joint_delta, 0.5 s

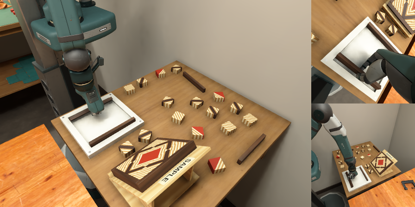R joints 24 38 131 11 -17, 340 -120 30, -60 7 -80, 79 -9 -60, 2, tips 16 34 124, 17 57 125, 7 45 62. Torso joints 760. Base. Camera 913 -381 575, -51 54 -67, 73 68 0

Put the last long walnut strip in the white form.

R503483518499487509t500494500i499508500m500499505 B500500500
